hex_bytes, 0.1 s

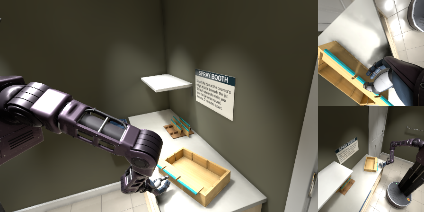R -18 588 622, 76 1 65, -1 100 0, 16, tips 12 25 105, 20 53 105, 5 54 105, -9 34 56, -18 33 50. Base. Camera 1510, -3 34 94, 100 9 0

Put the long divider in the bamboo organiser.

7F2805862800800800CC5800800800800800800800800800800800800800800800800800800
